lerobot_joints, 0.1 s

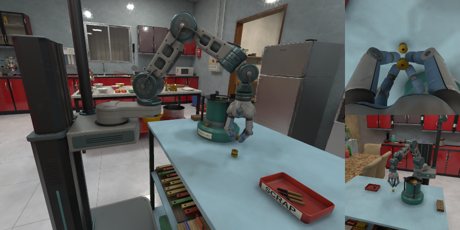R joints 14 19 27 103 0 50 -122, 549 -259 91, 0 0 -100, 3 100 0, 22, tips 0 -20 157, 20 0 157, 0 21 157, -20 0 157. Torso joints 578. Base. Camera 72 -758 374, 33 90 -29, 94 -34 2
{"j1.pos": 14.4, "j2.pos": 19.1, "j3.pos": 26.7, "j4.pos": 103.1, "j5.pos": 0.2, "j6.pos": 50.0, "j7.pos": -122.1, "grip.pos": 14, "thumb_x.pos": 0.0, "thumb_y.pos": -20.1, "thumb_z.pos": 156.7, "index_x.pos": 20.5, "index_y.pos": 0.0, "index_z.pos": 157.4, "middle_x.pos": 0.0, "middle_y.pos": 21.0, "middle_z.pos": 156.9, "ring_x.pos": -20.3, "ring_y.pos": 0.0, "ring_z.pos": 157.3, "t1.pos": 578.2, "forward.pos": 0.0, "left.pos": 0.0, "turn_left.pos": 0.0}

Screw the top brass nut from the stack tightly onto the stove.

{"j1.pos": 13.6, "j2.pos": 17.3, "j3.pos": 22.7, "j4.pos": 97.6, "j5.pos": -0.3, "j6.pos": 59.6, "j7.pos": -127.7, "grip.pos": 4, "thumb_x.pos": 0.0, "thumb_y.pos": -15.3, "thumb_z.pos": 154.6, "index_x.pos": 10.3, "index_y.pos": 0.0, "index_z.pos": 153.2, "middle_x.pos": 0.0, "middle_y.pos": 12.0, "middle_z.pos": 152.9, "ring_x.pos": -10.2, "ring_y.pos": 0.0, "ring_z.pos": 153.3, "t1.pos": 579.1, "forward.pos": 0.0, "left.pos": 0.0, "turn_left.pos": 0.0}
